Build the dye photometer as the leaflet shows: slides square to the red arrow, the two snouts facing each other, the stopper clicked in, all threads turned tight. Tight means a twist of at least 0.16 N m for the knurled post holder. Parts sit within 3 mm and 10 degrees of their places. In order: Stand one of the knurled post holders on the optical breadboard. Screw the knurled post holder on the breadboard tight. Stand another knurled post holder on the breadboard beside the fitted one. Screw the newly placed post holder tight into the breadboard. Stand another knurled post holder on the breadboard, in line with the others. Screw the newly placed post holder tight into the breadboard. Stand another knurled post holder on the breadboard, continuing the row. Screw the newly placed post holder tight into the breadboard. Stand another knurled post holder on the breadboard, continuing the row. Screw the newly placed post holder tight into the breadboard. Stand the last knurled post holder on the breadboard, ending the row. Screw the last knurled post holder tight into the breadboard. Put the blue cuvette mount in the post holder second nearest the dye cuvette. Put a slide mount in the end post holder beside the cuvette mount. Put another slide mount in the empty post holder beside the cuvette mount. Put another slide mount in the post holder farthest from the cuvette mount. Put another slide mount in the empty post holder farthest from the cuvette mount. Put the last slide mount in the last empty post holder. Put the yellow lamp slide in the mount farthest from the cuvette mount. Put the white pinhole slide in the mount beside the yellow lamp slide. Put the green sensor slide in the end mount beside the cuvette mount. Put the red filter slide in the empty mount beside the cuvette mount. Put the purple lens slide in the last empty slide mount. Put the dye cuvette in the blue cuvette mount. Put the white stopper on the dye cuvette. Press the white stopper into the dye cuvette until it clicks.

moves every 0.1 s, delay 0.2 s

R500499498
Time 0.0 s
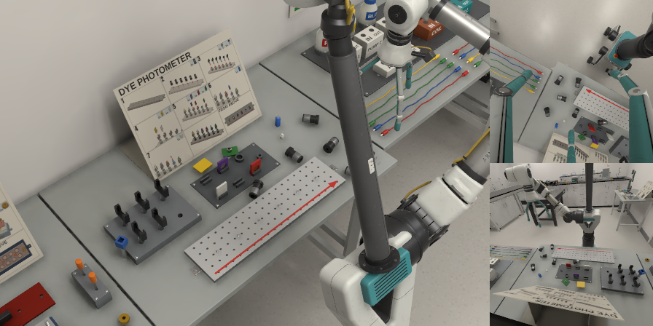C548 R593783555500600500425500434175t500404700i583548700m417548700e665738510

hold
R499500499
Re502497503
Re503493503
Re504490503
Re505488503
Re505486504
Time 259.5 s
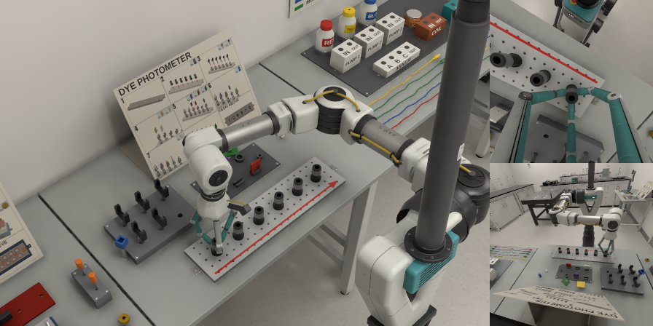C548 R482838482500600500425500433019t500484699i515508699m487508699e556769532

R500498498500490500500t500499500i501501500m499501500
R500499498500472500500t500498500i502501500m499501500
R500499498500451500500t500498500i502501500m499501500
R500499499500435500500t500494500i504503500m496503500
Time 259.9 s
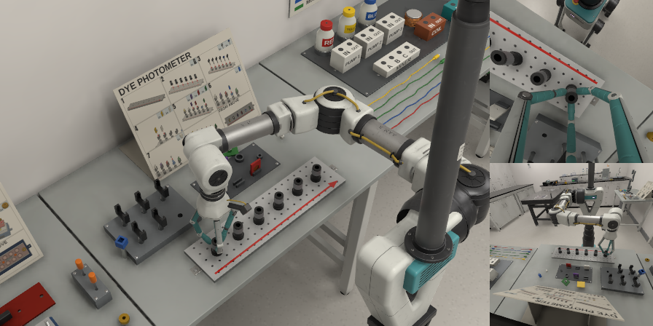C548 R482838482500600499430500428023t500482700i516508700m485509700e555769532

R500499499500428500500t500495500m495503500
R500499499500425501500m497502500
R500499499500424501500
R500499499500424501500
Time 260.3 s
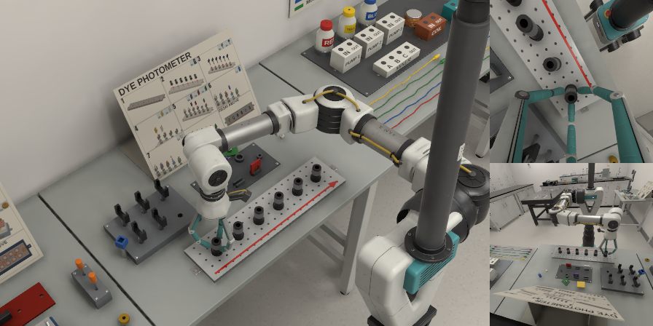C548 R482838481500600500490500401034t500476700i520511700m480512700e555768532

R500499499500424500500
R500500499500424500500
R500500499500424500500
R500499499500423500500
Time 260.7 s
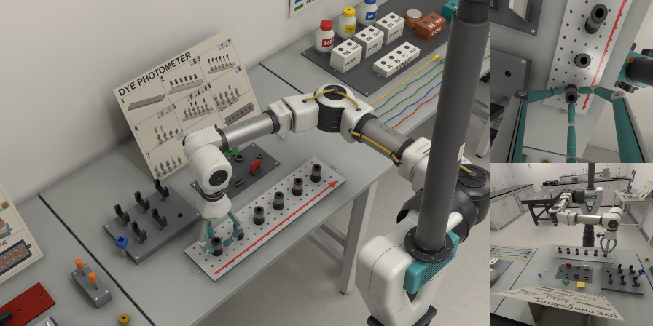C548 R482838481500600500566500425034t500476700i520511700m480512700e555767532

R500499499500427500500
R500499498500446500500
hold
hold
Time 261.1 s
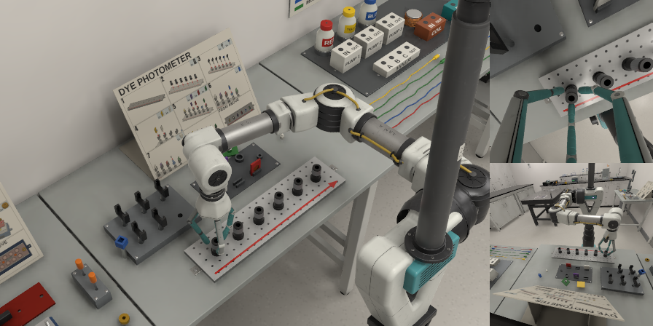C548 R482838482500600500600500496034t500476700i520511700m480512700e555767532

hold
hold
R500499499
Rt500504500i497498500m503498500
